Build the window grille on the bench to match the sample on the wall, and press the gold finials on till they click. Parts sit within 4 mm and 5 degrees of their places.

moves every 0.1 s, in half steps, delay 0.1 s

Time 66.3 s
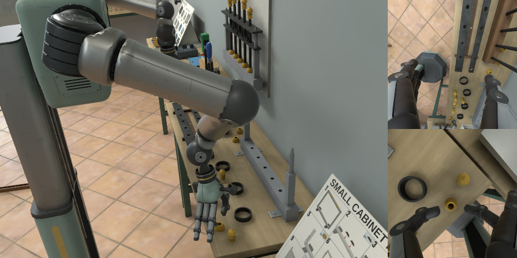C529 R500701465520596483451494413043t500469629i523602630m500529631r477602630e512583425 L463647610500600500598500520126t500576645i523426647m500426647r477426647e399550633

R497506497
hold
hold
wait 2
R497498497
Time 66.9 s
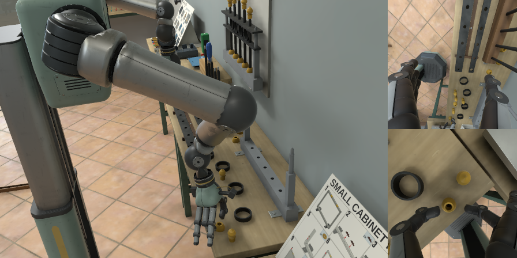C529 R500703464521596483454495411043t500469629i523603629m500529631r477603629e510586423 L463647610500600500598500520126t500576645i523426647m500426647r477426647e399550633

hold
R499498497
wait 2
R501510503t500503500m500498500
R504522508t500506500m500495500
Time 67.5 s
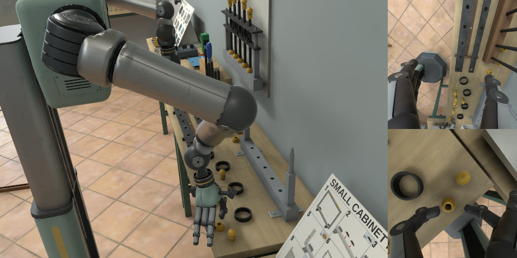C529 R500702464521596483454495411043t500469629i523603629m500529631r477603629e510586423 L463647610500600500598500520126t500576645i523426647m500426647r477426647e399550633

R503528505m500495500
R502528501m500495500
R500520500t500503500m500495500
R498512499m500495500
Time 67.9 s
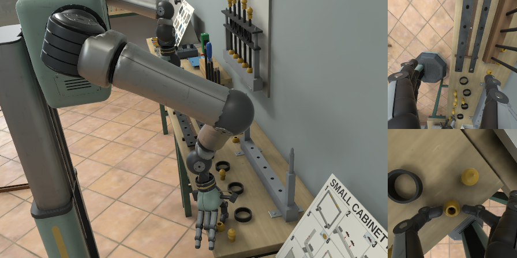C529 R501708466520596483454494411033t500474629i523603629m500524631r477603629e509589425 L463647610500600500598500520126t500576645i523426647m500426647r477426647e399550633

Rt500501501m500495500
R495508494t500501502m500501500
Rt500499501i500499501m500497499r500499501
Rt500501500i500494505m500492497r500494505
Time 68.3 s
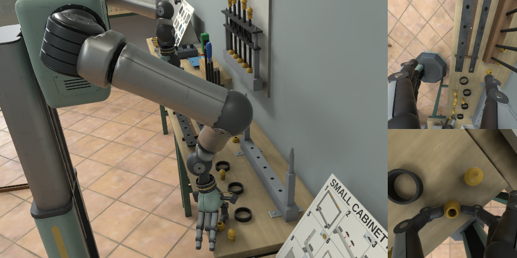C529 R501709466521596484454495411027t500476627i523603629m500521630r477603629e509589425 L463647610500600500598500520126t500576645i523426647m500426647r477426647e399550633

Rt500503499m500488495
Ri500494505r500494505
Rt500505500i500494505m500489496r500494505
Ri500494505r500494505
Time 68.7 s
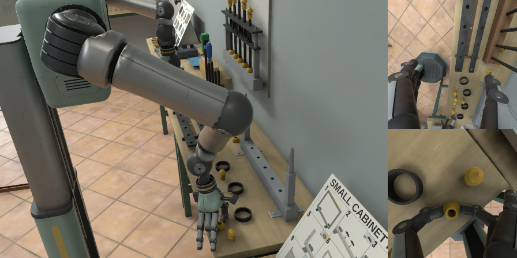C529 R501709466521597484454496411025t500476626i523597634m500519629r477597634e509589425 L463647610500600500598500520126t500576645i523426647m500426647r477426647e399550633

Ri500493505r500493505
Ri500494504r500493504
hold
Ri500496502r500495503
